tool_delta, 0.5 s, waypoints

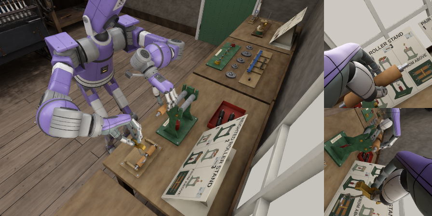R -81 520 333, 53 82 -22, 57 -15 81, 4, tips 15 36 125, 22 54 126, 4 56 125, -12 49 122. L 33 550 519, 22 93 -31, -72 37 58, 19, tips 16 -29 124, 22 -65 125, 4 -61 125, -12 -63 122. Base. Camera 835, 2 73 68, 100 -3 0

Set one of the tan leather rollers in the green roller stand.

R500500499500500500496t501510497i498492496m500497499r500500500 L382478496499500500485t501477492i499514495m501503498r500505498
